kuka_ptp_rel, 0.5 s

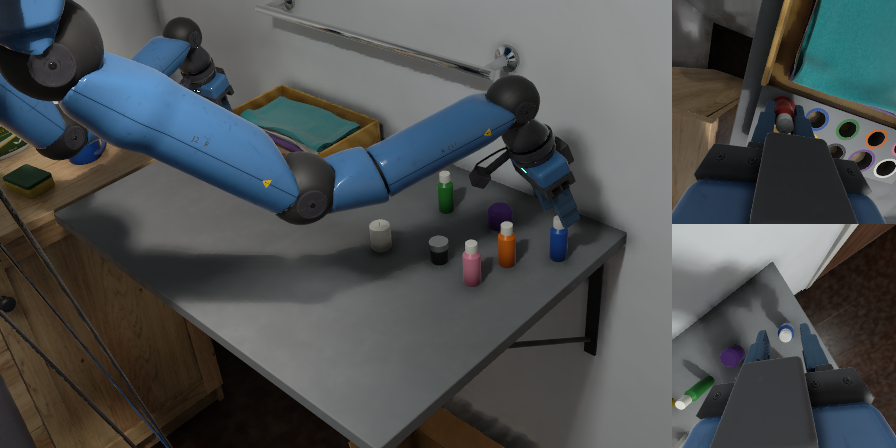R joints 29 38 66 0 -81 0, 652 -528 97, 33 -18 -93, -48 -88 0, 45. L joints 4 25 81 0 -91 0, 637 251 53, 26 2 -97, 6 -100 0, 26. Torso joints 687. Base. Camera -323 -1035 846, 57 59 -57, 65 -75 -12

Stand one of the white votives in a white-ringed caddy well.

R: PTP_REL {A1 0.01, A2 -0.05, A3 0.08, A4 0.01, A5 -0.02, A6 -0.01}
L: PTP_REL {A1 0.10, A2 -0.13, A3 2.03, A4 0.03, A5 -1.89, A6 -0.10}
L: GRIP(38.5)
